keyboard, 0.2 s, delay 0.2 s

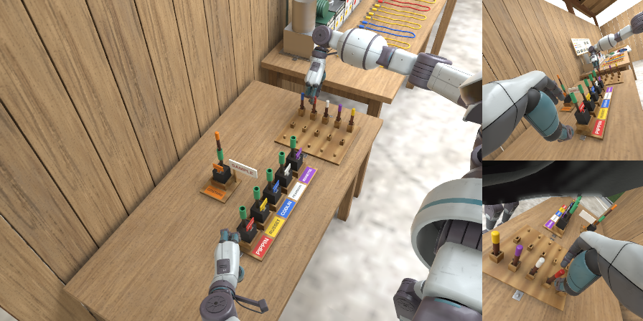R 238 1116 1358, 0 100 0, -52 0 -85, 16, tips 22 33 153, 23 84 154, 8 54 93. L -84 1028 564, 11 83 55, 15 54 -83, 68, tips 21 -14 153, 30 -102 155, 6 -102 155. Base. Camera 1242, -5 74 67, 100 7 0

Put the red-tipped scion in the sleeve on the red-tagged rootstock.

R> d1 f2 x7 thumb -1 2 0 index 0 -1 0
